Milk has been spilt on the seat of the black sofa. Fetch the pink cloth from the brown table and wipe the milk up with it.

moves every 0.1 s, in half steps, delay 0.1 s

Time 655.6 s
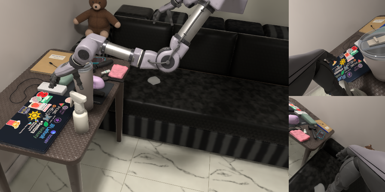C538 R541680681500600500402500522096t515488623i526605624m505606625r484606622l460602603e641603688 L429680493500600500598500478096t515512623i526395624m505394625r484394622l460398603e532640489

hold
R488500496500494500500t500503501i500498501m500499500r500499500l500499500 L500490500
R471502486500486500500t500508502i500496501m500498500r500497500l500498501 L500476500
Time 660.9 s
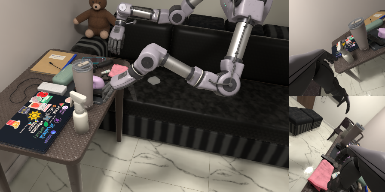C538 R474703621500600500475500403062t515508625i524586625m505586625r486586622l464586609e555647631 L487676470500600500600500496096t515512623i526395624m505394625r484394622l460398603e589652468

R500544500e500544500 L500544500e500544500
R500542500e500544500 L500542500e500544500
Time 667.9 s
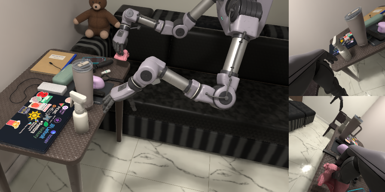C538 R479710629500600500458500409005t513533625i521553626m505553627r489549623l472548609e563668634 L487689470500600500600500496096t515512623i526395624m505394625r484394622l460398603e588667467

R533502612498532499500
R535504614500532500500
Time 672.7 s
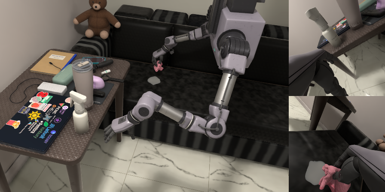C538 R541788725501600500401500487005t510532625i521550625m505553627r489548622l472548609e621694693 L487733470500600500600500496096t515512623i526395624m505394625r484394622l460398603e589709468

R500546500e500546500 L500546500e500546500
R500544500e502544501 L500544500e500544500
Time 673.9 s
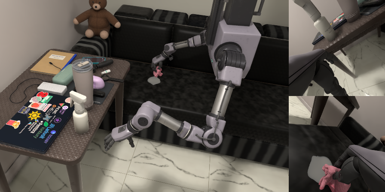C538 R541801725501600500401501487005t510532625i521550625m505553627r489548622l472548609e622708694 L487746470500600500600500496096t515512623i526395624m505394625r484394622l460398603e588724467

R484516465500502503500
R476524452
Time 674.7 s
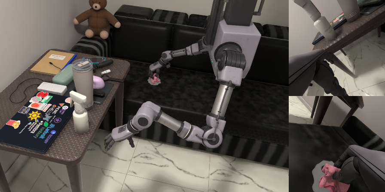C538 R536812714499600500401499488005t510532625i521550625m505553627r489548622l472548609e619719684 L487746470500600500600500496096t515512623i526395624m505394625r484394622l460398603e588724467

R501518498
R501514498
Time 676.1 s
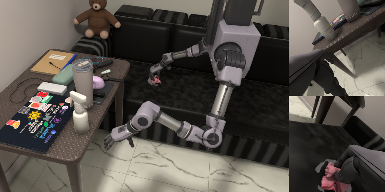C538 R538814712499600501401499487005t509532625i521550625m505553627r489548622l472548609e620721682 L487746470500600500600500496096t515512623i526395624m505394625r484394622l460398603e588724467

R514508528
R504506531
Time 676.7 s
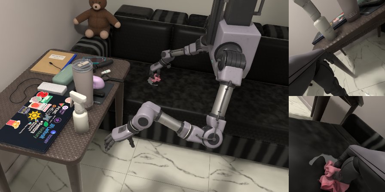C538 R537815719499600500401499488005t510531625i521549625m505552627r489548622l472548609e614719684 L487746470500600500600500496096t515512623i526395624m505394625r484394622l460398603e588724467

R467504490
R471504478
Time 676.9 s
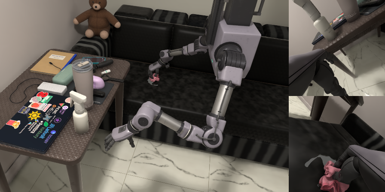C538 R534814719500600500401500488005t509531625i521549625m505552627r489548622l472548609e611720683 L487746471500600500600500496096t515512623i526395624m505394625r484394622l460398603e588724467

R477504470
R486506462
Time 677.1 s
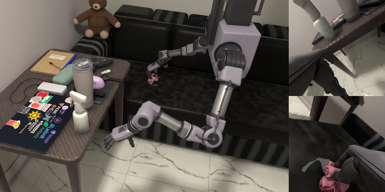C538 R532814718500600501401500488005t509531625i521549625m505552627r489548622l472548609e609721682 L487746471500600500600500496096t515512623i526395624m505394625r484394622l460398603e588724467

R494506458
R504506458
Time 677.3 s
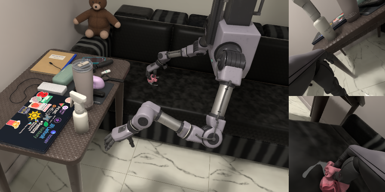C538 R530814716500600501401500488005t509531625i521549625m505552627r489548622l472548609e610722680 L487746471500600500600500496096t515512623i526395624m505394625r484394622l460398603e588724467

R513506460
R522506467
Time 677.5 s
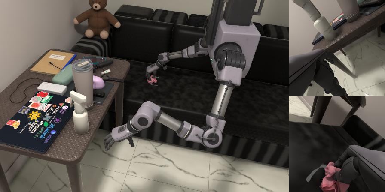C538 R530814711499600501401500488005t509531625i521549625m505552627r489548622l472548609e612723679 L487746471500600500600500496096t515512623i526395624m505394625r484394622l460398603e588724467

R528506473
R522506481
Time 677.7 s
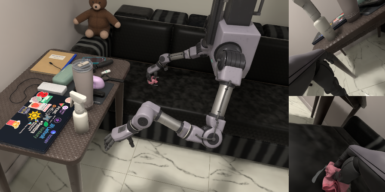C538 R532814709499600501401499488005t509532625i521549625m505553627r489548622l472548609e615724679 L487746471500600500600500496096t515512623i526395624m505394625r484394622l460398603e588724467

hold
hold
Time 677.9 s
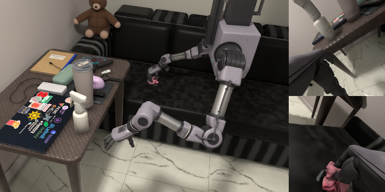C538 R534814707499600501401499487005t509532625i521549625m505553627r489548622l472548609e618723679 L487746471500600500600500496096t515512623i526395624m505394625r484394622l460398603e588724467

R505506496
R508506496
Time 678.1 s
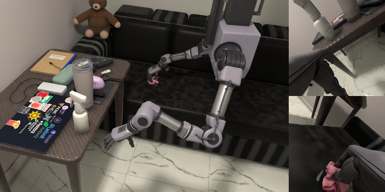C538 R534814707499600501401499487004t509532625i521549625m505553627r489548622l472548609e618723678 L487746471500600500600500496096t515512623i526395624m505394625r484394622l460398603e588724467

R516508492
R528510493
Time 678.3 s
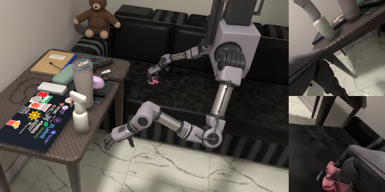C538 R534814707499600501401499487004t509532625i521550625m505553627r489548622l472548609e618723679 L487746471500600500600500496096t515512623i526395624m505394625r484394622l460398603e588724467

R540510500
R548510509
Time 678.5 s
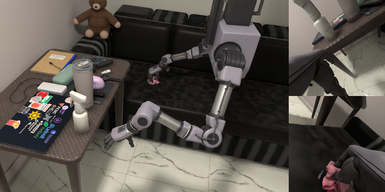C538 R535814707498600501401499487004t509532625i521550625m505553627r489548622l472548609e620723679 L486746470500600500600500496096t515512623i526395624m505394625r484394622l460398603e588724467

R548508523
R542508534
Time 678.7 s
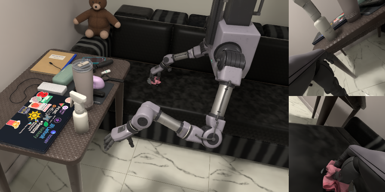C538 R539815708498600501401498487005t509532625i521550625m505553627r489548622l472548609e622722680 L486746470500600500600500496096t515512623i526395624m505394625r484394622l460398603e588724467

R532508544
R520508550
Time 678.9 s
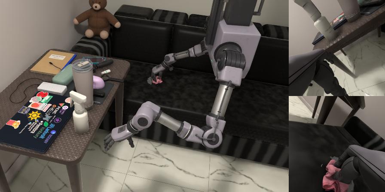C538 R542815711498600500401498487005t509532625i521550625m505553627r489548622l472548609e623720682 L487746470500600500600500496096t515512623i526395624m505394625r484394622l460398603e588724467

R505508556
R491508558
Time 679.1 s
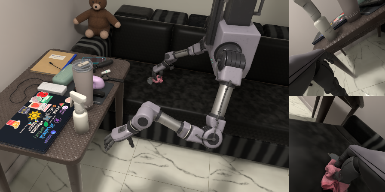C538 R543815716499600500401499488004t510532625i521550625m505553627r489548622l472548609e622718684 L487746470500600500600500496096t515512623i526395624m505394625r484394622l460398603e588724467

R473508550
R456508539
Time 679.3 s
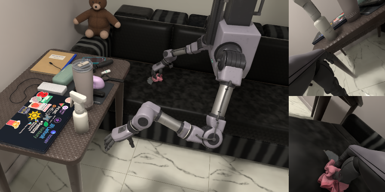C538 R541815721499600500401499488004t510532625i521549625m505552627r489548622l472548609e617718686 L487746470500600500600500496096t515512623i526395624m505394625r484394622l460398603e588724467

R441508518
R431506498
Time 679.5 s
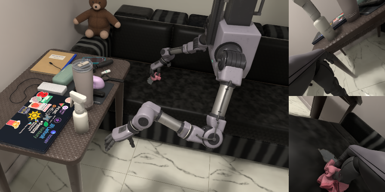C538 R537815725499600500401499488004t510531625i521549625m505552626r489547622l472548609e609718685 L487746470500600500600500496096t515512623i526395624m505394625r484394622l460398603e588724467

R433506472
R442506451
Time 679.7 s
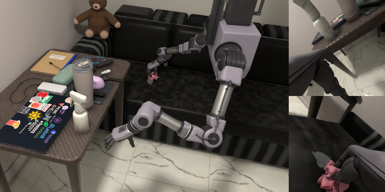C538 R530815725500600500401500488004t509531625i521549625m505552626r489547622l472548609e601719683 L487746471500600500600500496096t515512623i526395624m505394625r484394622l460398603e588724467

R456508435
R472508427
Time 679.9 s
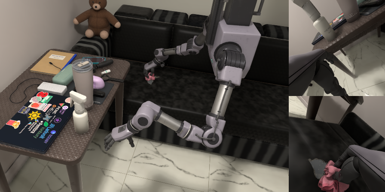C538 R525815721500600501401500488004t509531625i521549625m505552627r489547622l472548609e598720681 L487746471500600500600500496096t515512623i526395624m505394625r484394622l460398603e588724467

R492506421
R506508419
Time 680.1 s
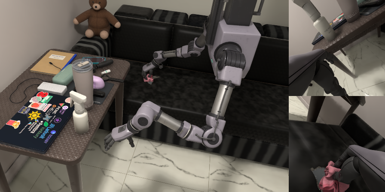C538 R522815714500600501401500487004t509531625i521549625m505552627r489547622l472548609e600723678 L487746471500600500600500496096t515512623i526395624m505394625r484394622l460398603e588724467

R522508424
R536508429
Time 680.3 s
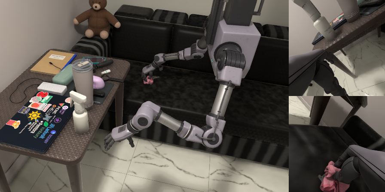C538 R522815707499600501401500487004t509531625i521549625m505552627r489547622l472548609e605726675 L487746471500600500600500496096t515512623i526395624m505394625r484394622l460398603e588724467

R552508441
R563508452
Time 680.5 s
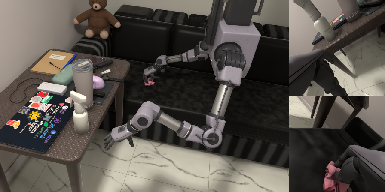C538 R526814701499600501401499487004t509532625i521549625m505552627r489548622l472548609e612727673 L487746471500600500600500496096t515512623i526395624m505394625r484394622l460398603e588724467

R573508472
R576508492
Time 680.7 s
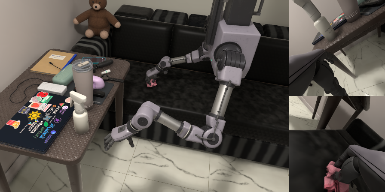C538 R531814697499600501401499487004t509532625i521549625m505553627r489548622l472548609e619727673 L487746470500600500600500496096t515512623i526395624m505394625r484394622l460398603e588724467

R578508513
R574508528
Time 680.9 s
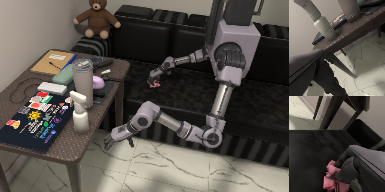C538 R538815697499600501401499487004t509532625i521550625m505553627r489548622l472548609e626725674 L486746470500600500600500496096t515512623i526395624m505394625r484394622l460398603e588724467

R568508543
R558508553
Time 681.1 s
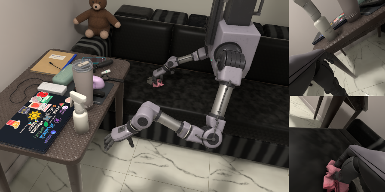C538 R544815700498600501401498487004t509532625i521550625m505553627r489548622l472548609e630722677 L486746470500600500600500496096t515512623i526395624m505394625r484394622l460398603e588724467

R545508564
R533508570
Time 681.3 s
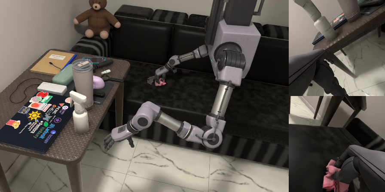C538 R548815704498600500401498487004t509532625i521550625m505553627r489548622l472548609e632719681 L487746470500600500600500496096t515512623i526395624m505394625r484394622l460398603e588724467

R519508574
R508508576
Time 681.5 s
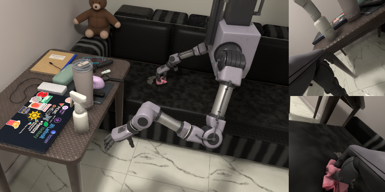C538 R550815710498600500401499487004t510532625i521550625m505553627r489548622l472548609e631716685 L487746470500600500600500496096t515512623i526395624m505394625r484394622l460398603e588724467

R492510574
R480510570
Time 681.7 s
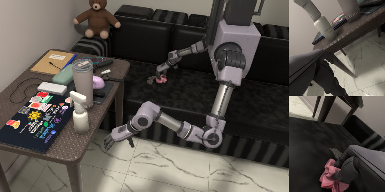C538 R550815719499600500401499488004t510532625i521549625m505552627r489548622l472548609e627714687 L487746470500600500600500496096t515512623i526395624m505394625r484394622l460398603e588724467

R465508564
R452508554
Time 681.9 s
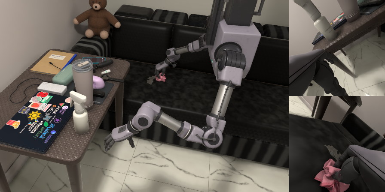C538 R548815725499600500401499488004t510531625i521549625m505552626r489547622l472548609e619715688 L487746470500600500600500496096t515512623i526395624m505394625r484394622l460398603e588724467

R442506537
R437506520
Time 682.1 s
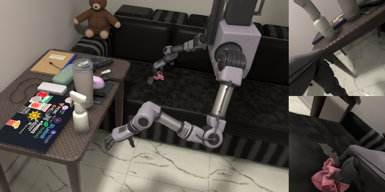C538 R543815731499600500401499488004t510531625i521549625m505552626r489547622l472548609e609716688 L487746470500600500600500496096t515512623i526395624m505394625r484394622l460398603e588724467

R433506500e348474479
R444504485e390476483
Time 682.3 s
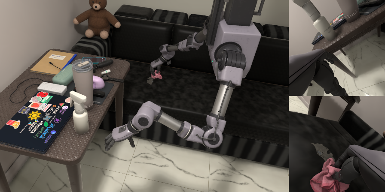C538 R538815733500600500401500488004t510531625i521549625m505552626r489547622l472548609e597715686 L487746471500600500600500496096t515512623i526395624m505394625r484394622l460398603e588724467

R464504481
R491506486
